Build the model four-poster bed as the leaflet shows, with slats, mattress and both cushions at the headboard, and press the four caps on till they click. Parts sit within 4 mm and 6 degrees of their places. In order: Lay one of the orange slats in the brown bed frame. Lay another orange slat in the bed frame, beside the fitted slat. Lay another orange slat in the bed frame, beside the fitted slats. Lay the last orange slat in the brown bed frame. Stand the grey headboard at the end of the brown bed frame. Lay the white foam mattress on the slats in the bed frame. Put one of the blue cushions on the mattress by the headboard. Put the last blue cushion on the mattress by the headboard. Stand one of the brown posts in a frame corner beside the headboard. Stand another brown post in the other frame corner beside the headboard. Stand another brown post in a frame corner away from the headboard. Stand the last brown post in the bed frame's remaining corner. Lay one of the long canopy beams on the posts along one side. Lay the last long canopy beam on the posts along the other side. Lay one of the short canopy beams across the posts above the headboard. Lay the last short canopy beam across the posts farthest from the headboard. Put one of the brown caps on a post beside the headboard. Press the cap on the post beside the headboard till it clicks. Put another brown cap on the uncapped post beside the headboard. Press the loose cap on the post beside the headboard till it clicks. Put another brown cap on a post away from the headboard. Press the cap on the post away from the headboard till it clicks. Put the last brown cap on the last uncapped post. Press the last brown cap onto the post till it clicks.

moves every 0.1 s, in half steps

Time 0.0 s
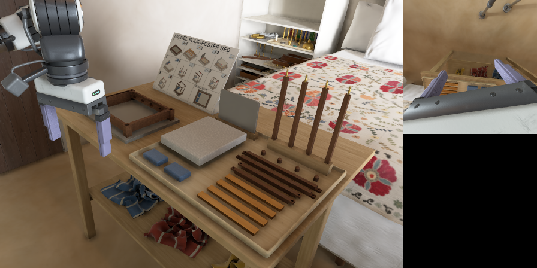C529 R444574372499600500408500539110e399533448

hold
R500494500
R500480500e500482500
R500466500e500466500
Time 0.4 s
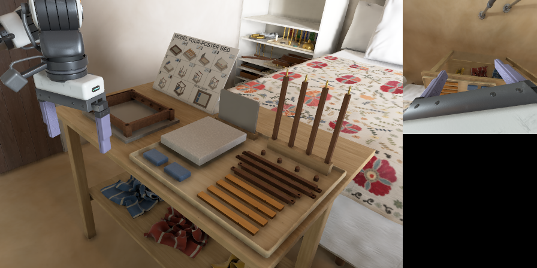C529 R444573372499600499408499539110e399532448

R500460500e500458500
R500470500e500466500
R500484500
hold
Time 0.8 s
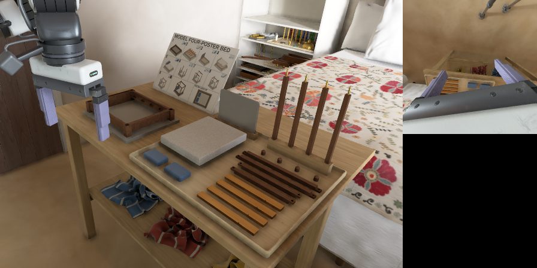C529 R444567372499600500408500539110e399525448

hold
hold
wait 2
R502500500
R506502500500504496500
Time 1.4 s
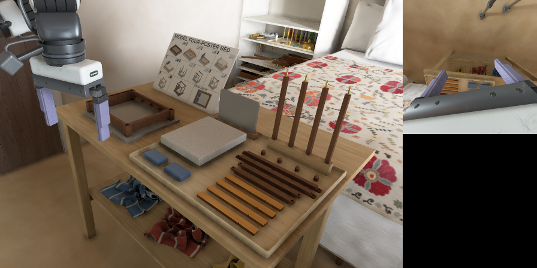C529 R445566372500600500408500539110e399525448

R514506497498508492500e498498502
R520508493497512488500e498498502
R528510490497518484500e498496500
R535512488497524480500e496498502
